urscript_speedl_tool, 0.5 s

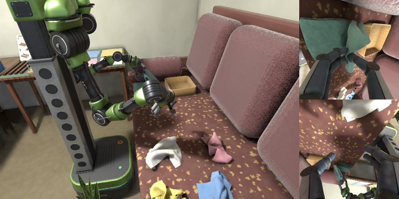R 42 552 736, -6 91 42, -88 15 -45, 70, tips 0 -44 146, 12 43 147, -12 43 147. L -79 591 1270, 53 85 0, 85 -52 10, 0, tips 0 4 144, 12 -10 146, -12 -8 147. Base. Camera 1454, -3 55 84, 100 5 0

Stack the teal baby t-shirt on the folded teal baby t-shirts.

speedl(in_tool([0.000, 0.000, 0.000, 0.00, 0.00, 0.00]), a=5) # right
rq_move(113) # right
set_thumb([0.000, 0.000, 0.000]) # right
set_index([0.000, 0.000, 0.000]) # right
set_middle([0.000, 0.000, 0.000]) # right
speedl(in_tool([0.001, -0.003, 0.001, 0.00, 0.00, 0.00]), a=5) # left
rq_move(255) # left
set_thumb([0.000, 0.000, 0.000]) # left
set_index([0.000, 0.000, 0.000]) # left
set_middle([0.000, 0.000, 0.000]) # left
set_base([0.000, 0.000, 0.000])
